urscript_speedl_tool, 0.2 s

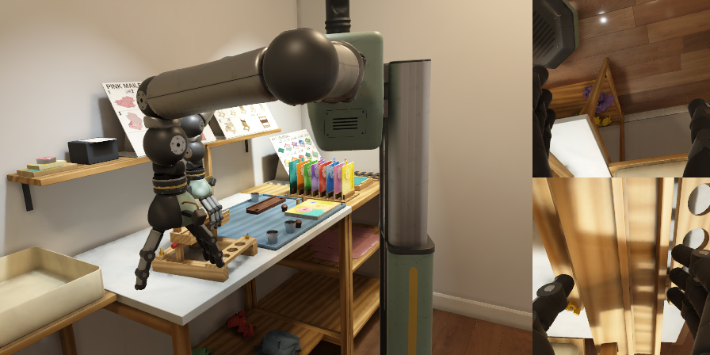R -236 423 1311, 1 100 0, 91 -1 -42, 92, tips 0 -56 145, 23 54 147, 0 54 147, -23 53 147. L -181 325 743, 0 100 1, -78 1 -62, 126, tips 0 76 145, 23 -74 147, 0 -74 147, -23 -74 147. Base. Camera 560, -1 21 98, 100 6 0

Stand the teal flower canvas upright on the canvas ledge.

speedl(in_tool([-0.001, 0.028, -0.136, 0.00, 0.00, 0.00]), a=5) # right
rq_move(69) # right
set_thumb([0.000, 0.000, 0.000]) # right
set_index([0.000, 0.000, 0.000]) # right
set_middle([0.000, 0.000, 0.000]) # right
set_ring([0.000, 0.000, 0.000]) # right
speedl(in_tool([0.000, 0.000, 0.000, 0.00, 0.00, 0.00]), a=5) # left
rq_move(0) # left
set_thumb([0.000, 0.000, 0.000]) # left
set_index([0.000, 0.000, 0.000]) # left
set_middle([0.000, 0.000, 0.000]) # left
set_ring([0.000, 0.000, 0.000]) # left
set_base([0.000, 0.000, 0.00])
